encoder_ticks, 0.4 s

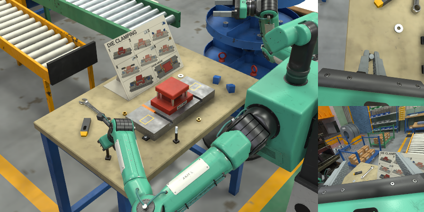R joints 65 37 -15 137 -126 82 37, 511 -162 502, 84 55 -7, 54 -84 -4, 110. L joints 27 68 -29 114 -124 67 29, 597 418 74, 56 -7 -83, -11 -99 0, 10. Torso joints 655. Base. Camera -400 1186 1245, 53 -58 -62, -74 -67 -1
2783,2465,1878,3605,611,2985,2468,110,2359,2818,1721,3345,637,2815,2378,10,655,0,0,2048

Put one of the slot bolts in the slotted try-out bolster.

2783,2466,1878,3606,612,2985,2468,110,2379,2819,1724,3372,653,2845,2380,0,656,0,0,2048
